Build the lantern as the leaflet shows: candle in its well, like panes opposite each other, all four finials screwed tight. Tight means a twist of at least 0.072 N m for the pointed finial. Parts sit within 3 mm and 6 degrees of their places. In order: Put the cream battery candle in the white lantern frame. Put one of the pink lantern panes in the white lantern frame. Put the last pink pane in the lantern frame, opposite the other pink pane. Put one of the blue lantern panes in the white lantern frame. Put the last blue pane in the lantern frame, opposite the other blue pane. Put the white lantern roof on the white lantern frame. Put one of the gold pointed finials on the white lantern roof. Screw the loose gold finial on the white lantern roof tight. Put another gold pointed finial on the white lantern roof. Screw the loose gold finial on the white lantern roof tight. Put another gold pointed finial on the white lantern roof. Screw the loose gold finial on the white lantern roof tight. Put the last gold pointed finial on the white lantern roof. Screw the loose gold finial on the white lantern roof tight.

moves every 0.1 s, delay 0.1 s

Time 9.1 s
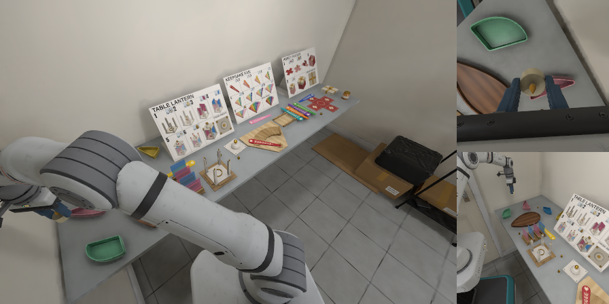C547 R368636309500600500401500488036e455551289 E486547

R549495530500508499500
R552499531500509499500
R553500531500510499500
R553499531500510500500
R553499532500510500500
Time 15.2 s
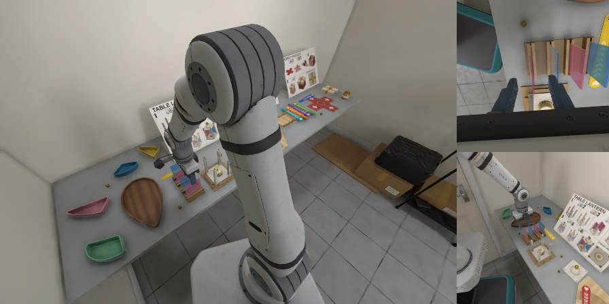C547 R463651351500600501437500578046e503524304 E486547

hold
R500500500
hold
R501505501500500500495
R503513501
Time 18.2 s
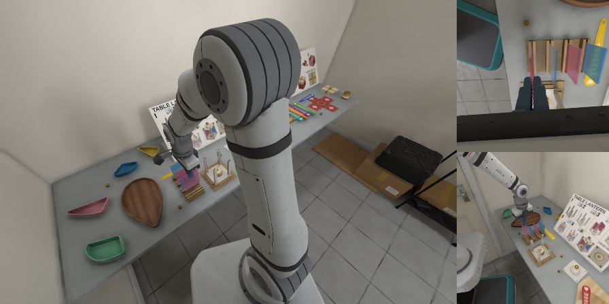C547 R463641352500600500432500573002e508521298 E486547

R527473519
R540488527499503500500
R547496531500506499500
R548500531501506499500
R543501528501505499500
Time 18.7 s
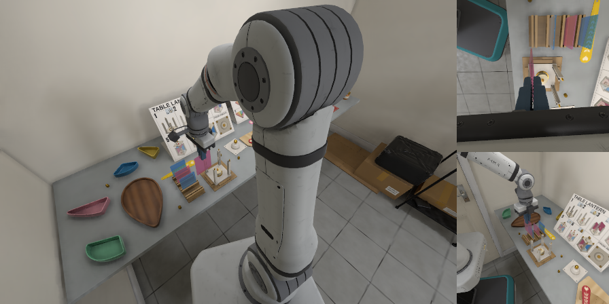C547 R479627362499600500432500574002e517518295 E486547

R532501522500504499500
R521501514500503499500
R510501507
hold
R500500500
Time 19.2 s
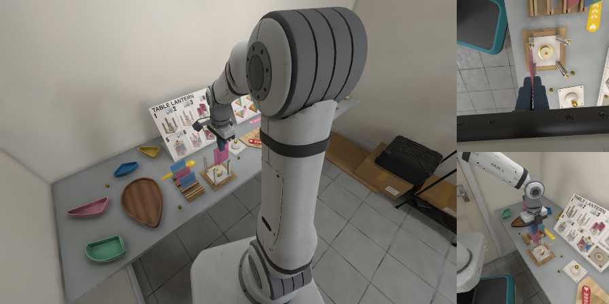C547 R495628372500600500437500578002e520519299 E486547

hold
R500501500
R500507500
R500512499
R500513500
R499511500
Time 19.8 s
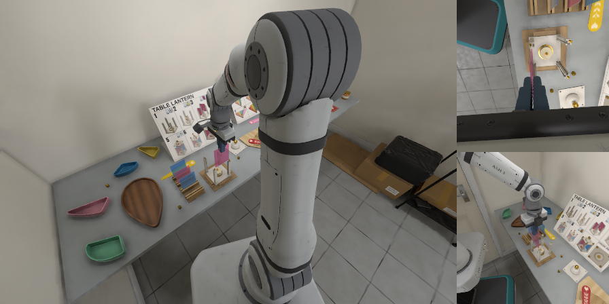C547 R495631372500600500437500578002e520520301 E486547

R499512500
R500515499
R501522500
R500529500
R500533500
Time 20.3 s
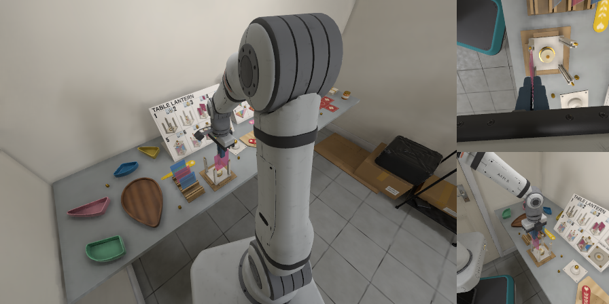C547 R495639373500600500437500578002e518521306 E486547

R500533500
R500530500
R500526500
R500519499
R500511499
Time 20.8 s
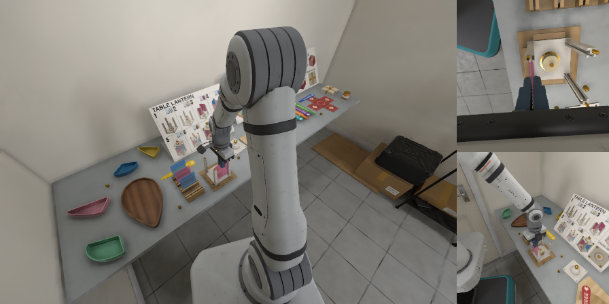C547 R494656373500600500437500578002e514527316 E486547

R500504500
hold
hold
R500501500500500500516
hold
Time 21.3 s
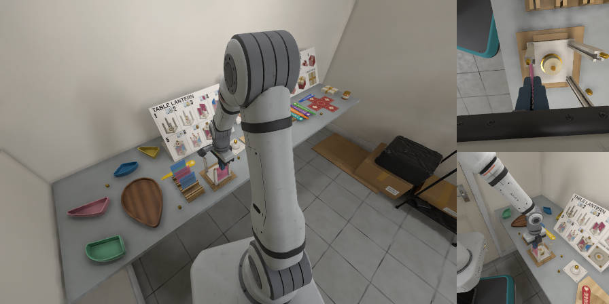C547 R494659373500600500437500578002e513528319 E486547

hold
hold
R501491500
R500477500500501500500
R492469499
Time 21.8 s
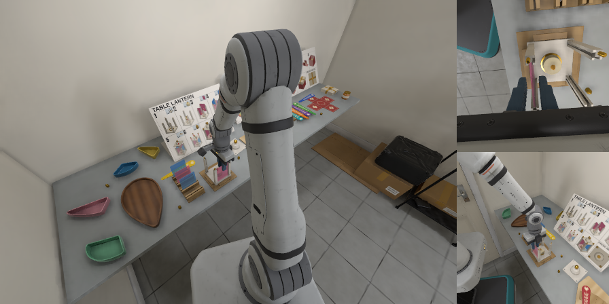C547 R495657372500600500437500578018e514527317 E486547

R478470498500502500500
R461480498500501500500
R446491497500498500500
R439498496500496500500
R437500495500496500500
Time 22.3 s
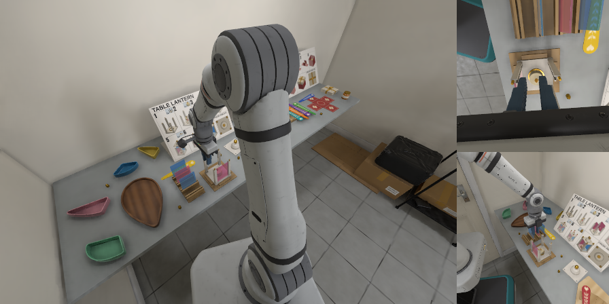C547 R475646371500600500437500578018e510525311 E486547

R442503495
R450508496500500501500
R465513498500501501500
R483517499500502501500
R495514500500502501500
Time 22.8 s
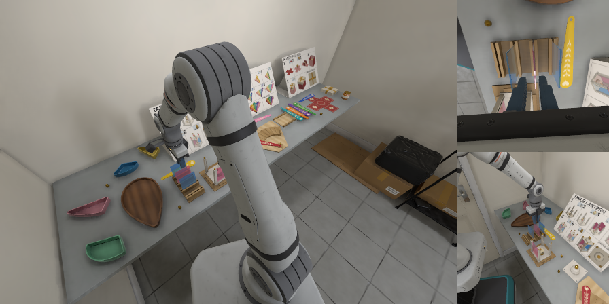C547 R450650369501600500436500577018e495531314 E486547

R499506500
R500501500
hold
hold
R501509500
R501518500
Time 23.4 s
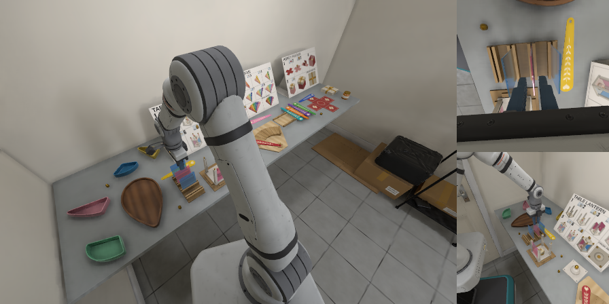C547 R449652369500600500437500577018e493533316 E486547

R500521500
R500518500
R501510500
hold
hold
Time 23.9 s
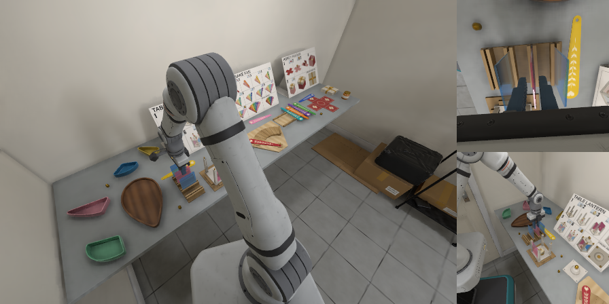C547 R449661369500600500437500577018e490536320 E486547

hold
R499500500500501500495
hold
R500500500500500500500
R501500500500500500496
hold
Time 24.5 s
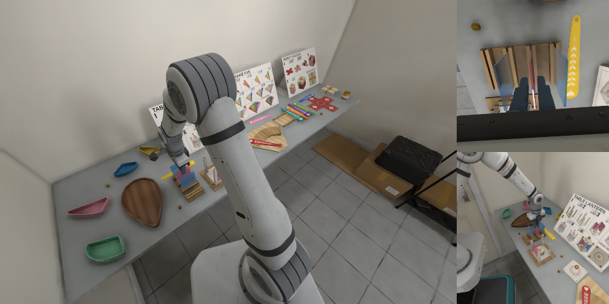C547 R449661369500600500437500578013e490536320 E486547

R500499500500500500497
hold
R500500499500500500497
hold
R500500500
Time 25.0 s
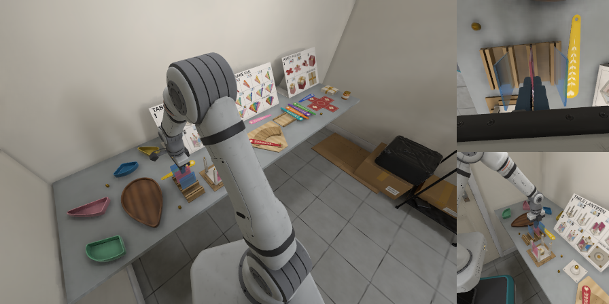C547 R449661369500600500437500578002e490536320 E486547

R500497500500500500504
R500487500
R500476500
R500465500500498500500
R500458500500496500500
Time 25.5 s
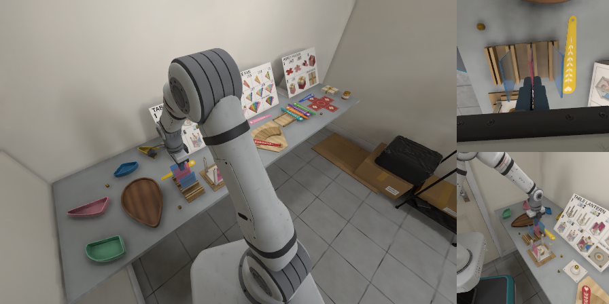C547 R449654369500600500437500578002e492534317 E486547

R500449500499494500500
R502445501499493500500
R515457508
R529474517
R542488525500502499500
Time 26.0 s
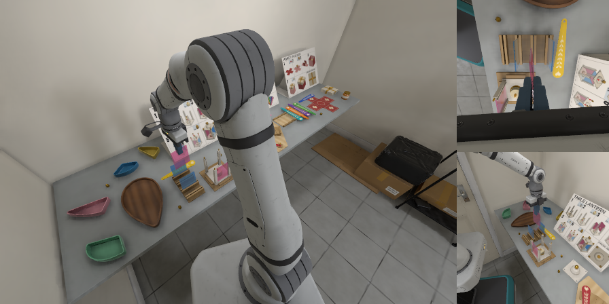C547 R454629372499600500430500572002e502526308 E486547

R549496528500505499500
R549500527500505500500
R545500525501505500500
R534500519501504499500
R522500512500502499500
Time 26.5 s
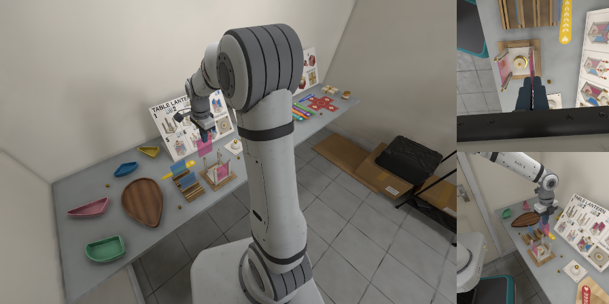C547 R478627386499600500436499577002e511525311 E486547

R510501506
hold
hold
hold
R501506500
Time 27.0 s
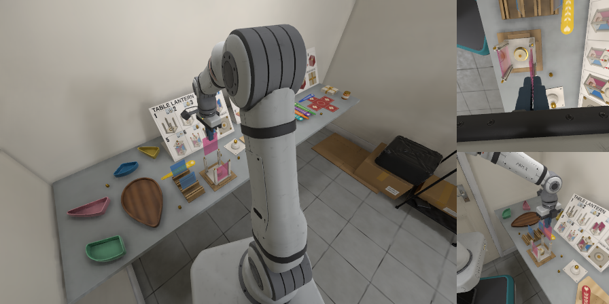C547 R482628388500600500437500578002e513525313 E486547

R501512501
R501513501
R500511500
R500511499
R500514500
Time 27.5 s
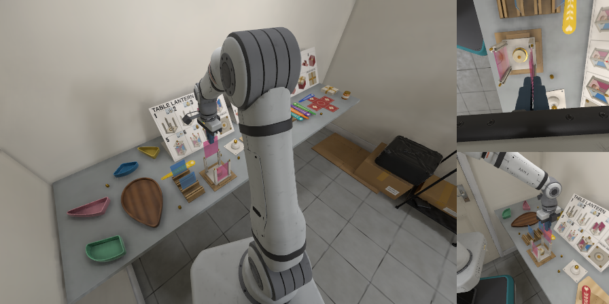C547 R482633388500600500437500578002e512526315 E486547

R500522500
R500530500
R500534500
R500533500
R501530500
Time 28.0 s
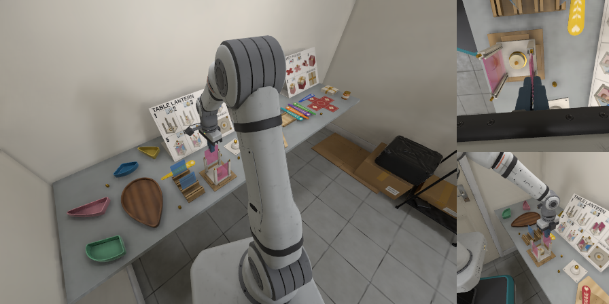C547 R482648388500600499437500578002e510530321 E486547

R501526499
R500519500
R500511500
R500505500
hold
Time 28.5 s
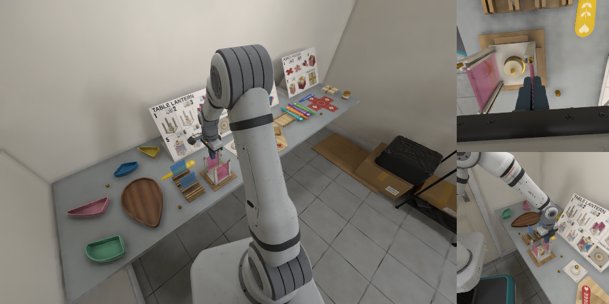C547 R482659388500600500437500578002e507535328 E486547

R500501500500501500500
hold
R500501499500500500500
R500500500
hold
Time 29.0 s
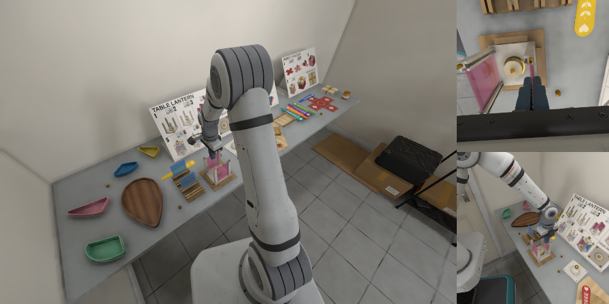C547 R482659388500600500438500578002e507535328 E486547

hold
hold
R500500500500500500516
hold
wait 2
R500499500
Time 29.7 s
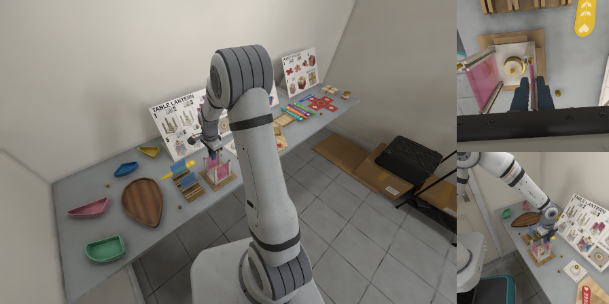C547 R482659389500600500437500578016e507535328 E486547

R500490500
R500478499
R495470493500502500500
R487469486500503500500
R476480474
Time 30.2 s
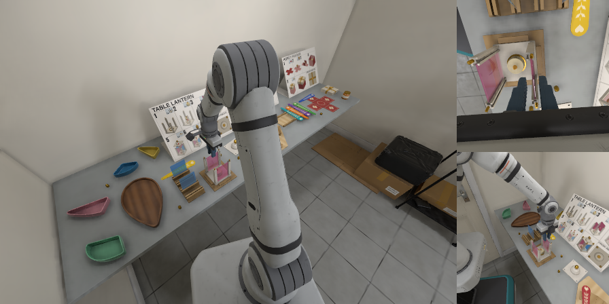C547 R481651387500600500438500579018e508532323 E486547

R466492464500499500500
R461499459500497500500
R461501459500496500500
R467505465
R474510472
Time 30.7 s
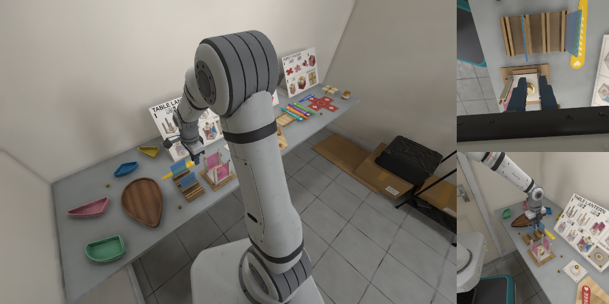C547 R464646369500600501437500577018e503527311 E486547

R484514483
R494515493499501501500
R499510498
R500504500
hold
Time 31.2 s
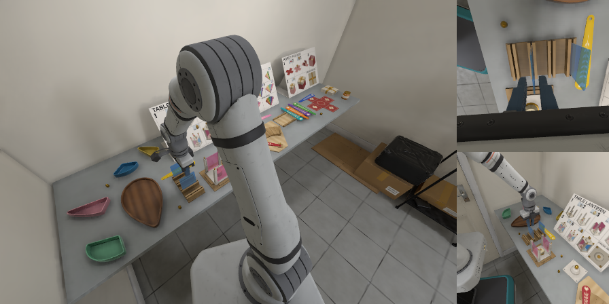C547 R456652360500600500437500578018e498528310 E486547

hold
R500509500
R500519500
R499522500
R500519500
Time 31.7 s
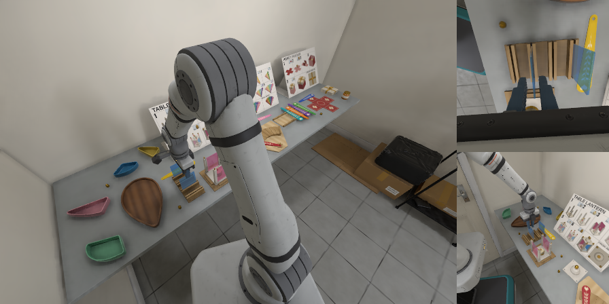C547 R456656361500600500437500578018e496530312 E486547

R501510500
R500503500
hold
hold
R500500500500501500495
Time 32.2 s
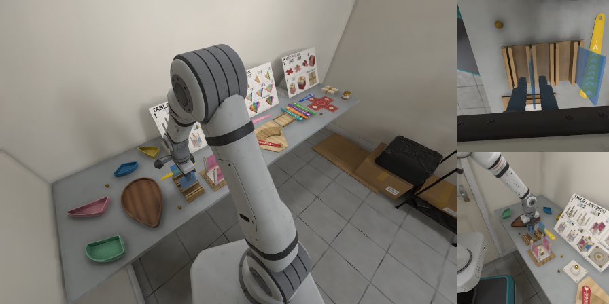C547 R456662361499600500437500578018e494532315 E486547

hold
hold
R501499500500500500496
hold
R500500500500500500497
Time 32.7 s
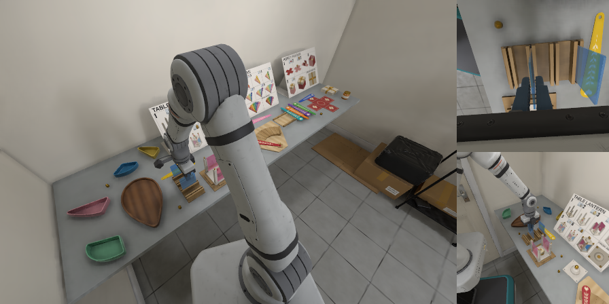C547 R456662361499600500438500578008e494532315 E486547

hold
R500500500500500500497
hold
hold
R500498500500500500504
R500487500
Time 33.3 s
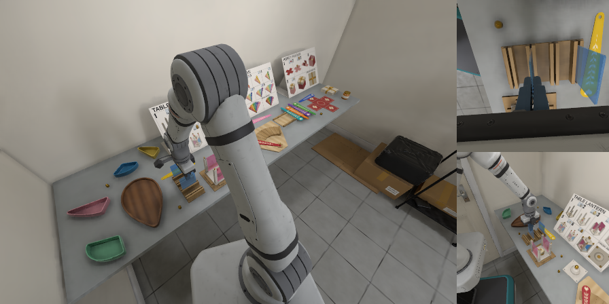C547 R456661361499600500438500578002e494532315 E486547

R500475500500498500500
R500466500500487500500
R499461500500474500500
R499456500500463500500
R501453500500455500500
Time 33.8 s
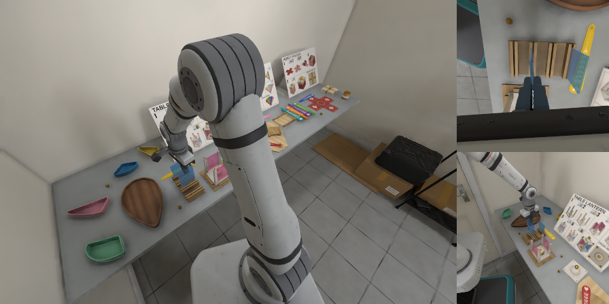C547 R456648361499600500423500564002e500527308 E486547

R506457503500453500500
R513465508500454500500
R526480515500458500500
R538493521500462499500
R542500523500465499500
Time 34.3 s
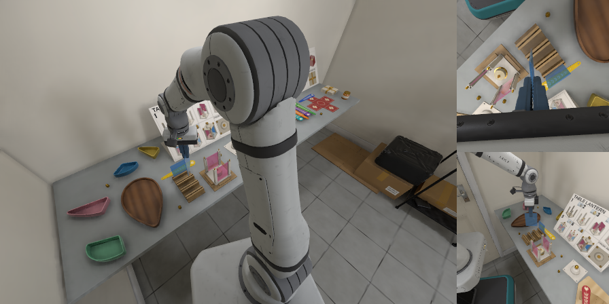C547 R462628364499600500401499485002e509521300 E486547

R538500521501469500500
R529500515501476500500
R519500510500484499500
R509500505500492499500
hold
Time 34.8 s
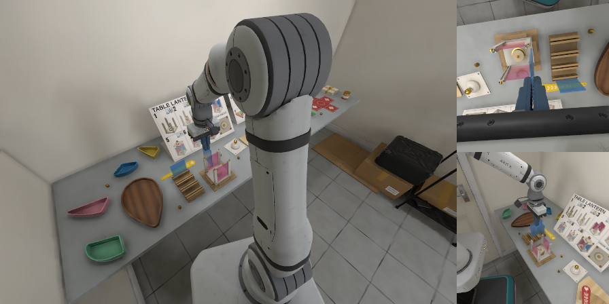C547 R480628374500600500421500439002e515521303 E486547

hold
hold
R499507501
R499513501
R499513501
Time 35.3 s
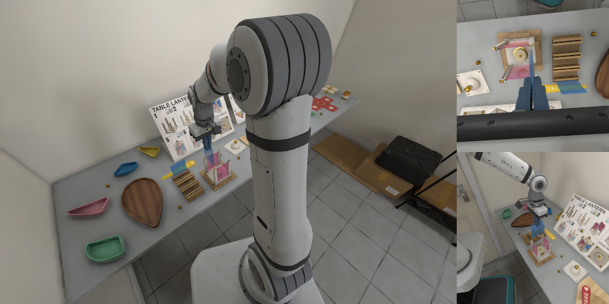C547 R481628374500600500422500437002e515521303 E486547

R500511500
R500511500
R500514500
R500522500
R500530500
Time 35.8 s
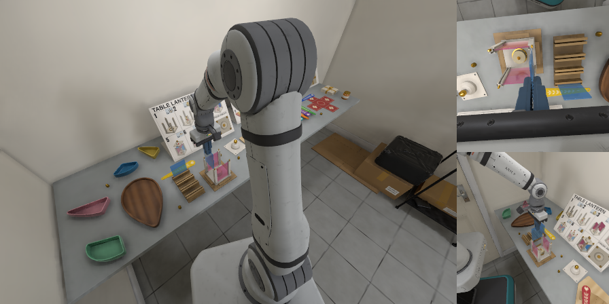C547 R480636374500600500422500437002e513523307 E486547

R500534500
R500534500
R500530500
R501526500
R501519500
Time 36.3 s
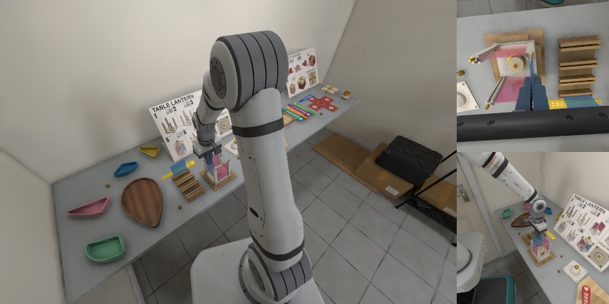C547 R480653374500600500422500437002e508528317 E486547

R500511500
R500505500
hold
hold
R500500500
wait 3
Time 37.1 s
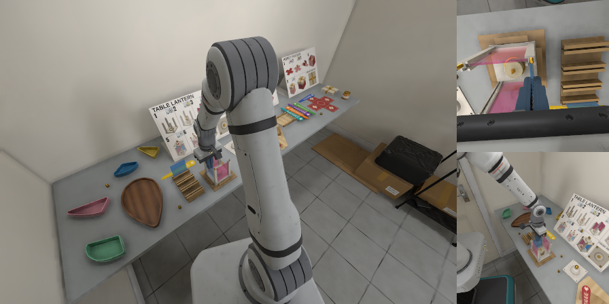C547 R480659375500600500422500437002e506530320 E486547

hold
hold
hold
hold
R500500500500500500516
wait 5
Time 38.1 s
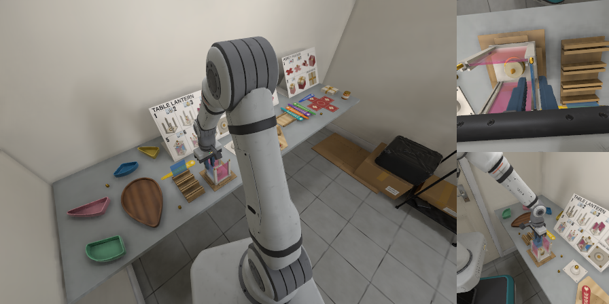C547 R480659375500600500422500437018e506531320 E486547

R500497500
R500486500500499500500
R498475500500494500500
R489470500500478500500
R476472502500461500500
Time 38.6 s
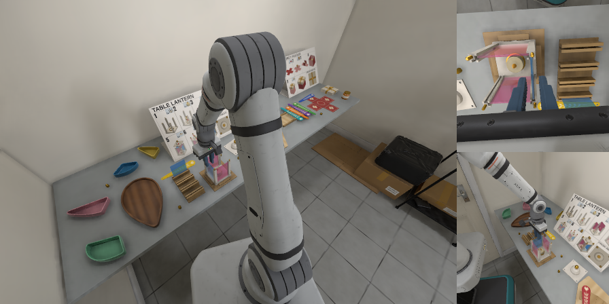C547 R479652375500600500427500431018e508528317 E486547

R459484504500451500500
R448496506500448500500
R443501506500448500500
R445502505500449501500
R455507504500454501500
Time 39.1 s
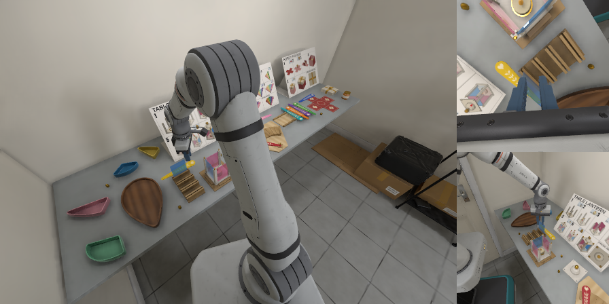C547 R455646377501600500512500401018e499531316 E486547

R467512504500461501500
R481515502500472501500
R493514500500483500500
R499508500500493500500
hold
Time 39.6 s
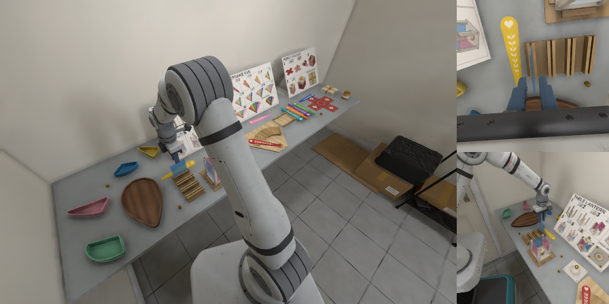C547 R442652378501600500563499422018e489538321 E486547

hold
hold
R500509499
R500518499
R501521500
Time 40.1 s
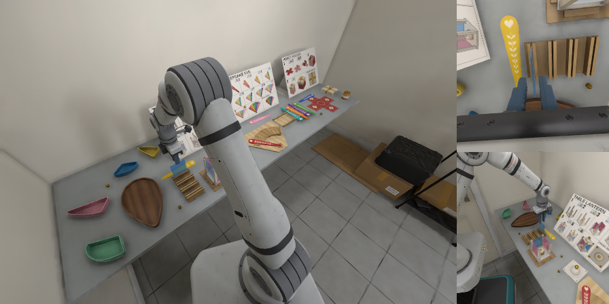C547 R442655378500600500562500422018e488539322 E486547

R501517500
R501510499
hold
hold
R500499500
R500499500500499500495
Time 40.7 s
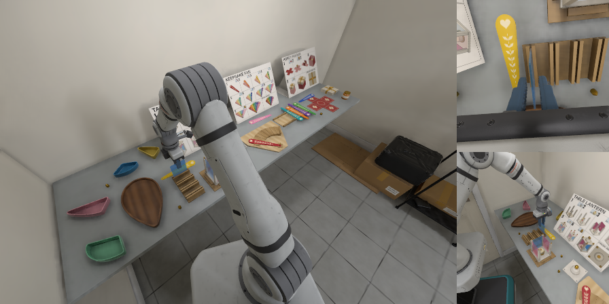C547 R442661378500600500562500422018e486542324 E486547

hold
R500500500
R500500500500500500496
hold
R500500500500500500497
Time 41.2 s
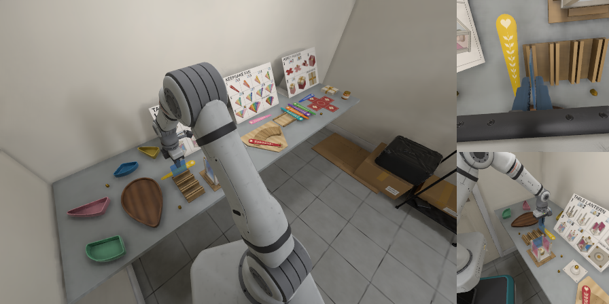C547 R442661378500600500563500422008e486542324 E486547

hold
R500500500500500500497
hold
hold
R500498500500500500504
R500487500
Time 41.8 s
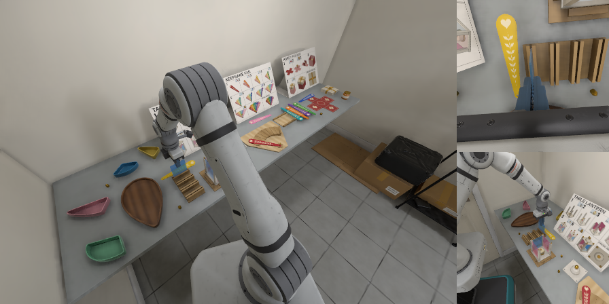C547 R442661378500600500563500422002e486542325 E486547

R500474500500502500500
R500463499500507500500
R500455500500513500500
R500447500500520500500
R504445501500525500500
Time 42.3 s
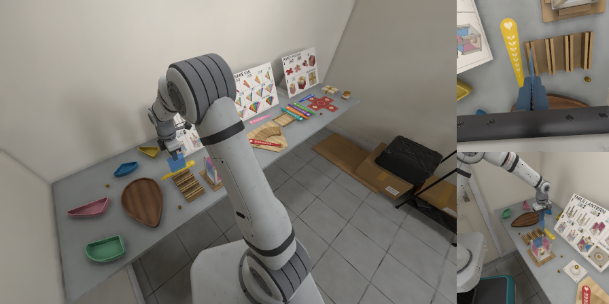C547 R442646378500600500554500416002e491536319 E486547

R521459503500530500500
R539477506500534500500
R553491509500536500500
R560497509499538500500
R562500509499539499500
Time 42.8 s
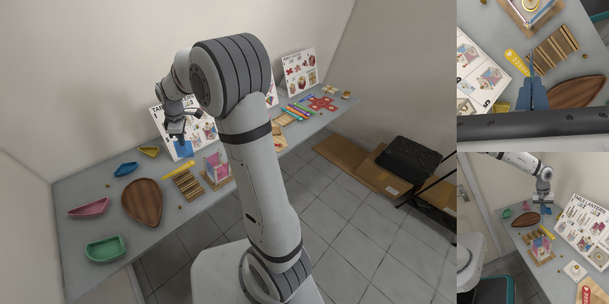C547 R457628381499600501499500400002e503527312 E486547

R561500510500539499500
R558500509500538499500
R553500508500535499500
R540500506500526499500
R526500504500517499500
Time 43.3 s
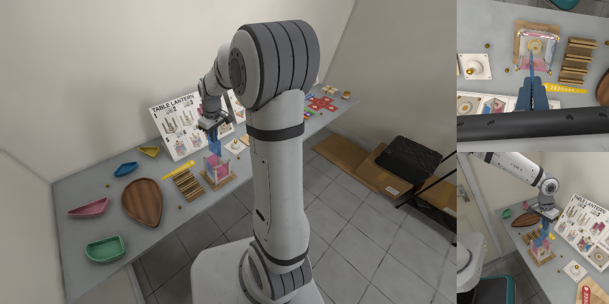C547 R489628385499600500433499426002e516523310 E486547

R512500502500508499500
R504500501500502500500
hold
hold
R499506500
